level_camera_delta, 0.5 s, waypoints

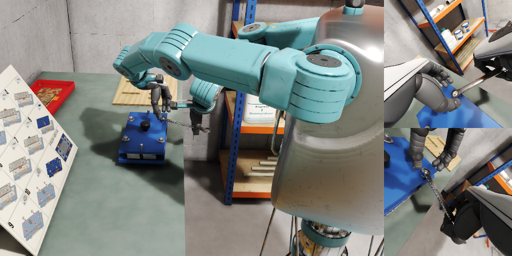R 39 596 1038, 0 100 0, -2 0 100, 0, tips 17 40 105, 20 52 108, 7 44 67. L -67 546 1078, 20 98 -7, -34 0 -94, 38, tips 15 -20 124, 24 -73 125, 6 -73 125. Base. Camera 635, 2 49 87, 100 -5 0

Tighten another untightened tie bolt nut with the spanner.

R501498498500502500501t500501499i500498499m500500500 L501513501504502498490t501489498i500505499m500506498 B500500500
